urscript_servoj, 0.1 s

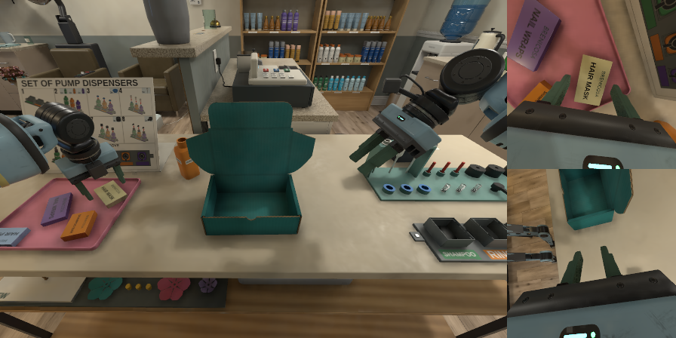R joints 126 50 -78 83 119 -85 -56, 577 -233 970, -1 58 -82, 100 2 0, 34. L joints 123 50 -91 74 81 -86 75, 633 418 841, 12 13 -98, 78 -63 1, 75. Torso joints 314. Base. Camera 229 0 1226, 78 0 -62, 0 -100 0
servoj([2.1920, 0.8790, -1.3546, 1.4506, 2.0856, -1.4779, -0.9693]) # right
rq_move(176) # right
servoj([2.1544, 0.8745, -1.5842, 1.2922, 1.4062, -1.5080, 1.3152]) # left
rq_move(82) # left
set_torso([0.314])
set_base([0.000, 0.000, 0.0000])

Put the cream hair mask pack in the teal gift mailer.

servoj([2.1923, 0.8798, -1.3547, 1.4517, 2.0855, -1.4775, -0.9687]) # right
rq_move(177) # right
servoj([2.1226, 0.8748, -1.5843, 1.2883, 1.3919, -1.4767, 1.3163]) # left
